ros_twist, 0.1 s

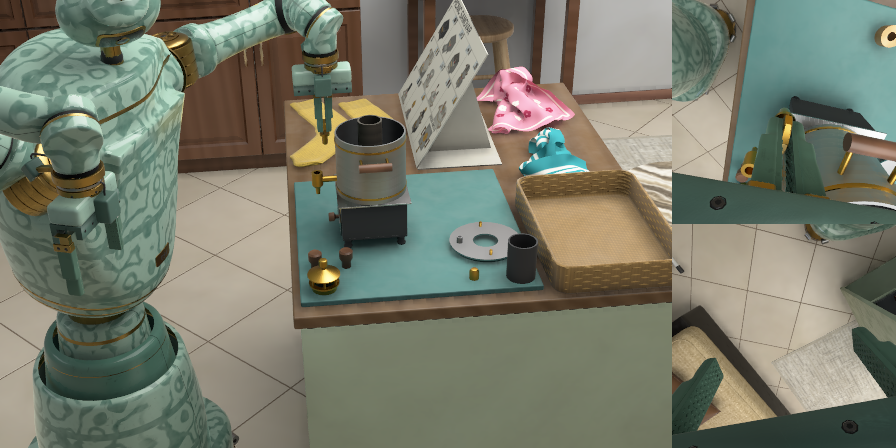R 268 -391 286, 0 0 -100, 0 100 0, 110. L 410 269 209, 0 -1 -100, 94 33 0, 5. Base. Camera 935 -1415 1024, -25 82 -51, 96 27 -4

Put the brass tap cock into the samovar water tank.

right_twist: {linear: {x: 0.000, y: 0.000, z: 0.000}, angular: {x: 0.00, y: 0.00, z: 0.00}}
right_gripper: {position: 0.110}
left_twist: {linear: {x: 0.022, y: -0.237, z: 0.054}, angular: {x: 0.00, y: 0.00, z: 0.00}}
left_gripper: {position: 0.000}
cmd_vel: {linear: {x: 0.000, y: 0.000}, angular: {z: 0.00}}
